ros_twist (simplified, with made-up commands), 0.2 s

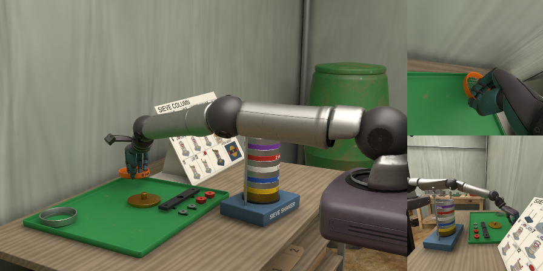R 859 -169 64, 15 -12 -98, 75 -63 19, 0, tips 16 38 124, 20 54 126, 4 51 124, -12 52 122, -27 50 109. Base. Camera -113 1058 551, 48 -84 -23, -87 -50 0

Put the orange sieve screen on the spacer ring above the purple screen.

twist: {linear: {x: -0.041, y: -0.006, z: 0.029}, angular: {x: 0.00, y: 0.00, z: 0.00}}
gripper: {position: 0.000}
thumb: {thumb_x: 0.000, thumb_y: 0.000, thumb_z: 0.000}
index: {index_x: 0.000, index_y: 0.000, index_z: 0.000}
middle: {middle_x: 0.000, middle_y: 0.000, middle_z: 0.000}
ring: {ring_x: 0.000, ring_y: 0.000, ring_z: 0.000}
little: {little_x: 0.000, little_y: 0.000, little_z: 0.000}
cmd_vel: {linear: {x: 0.000, y: 0.000}, angular: {z: 0.00}}
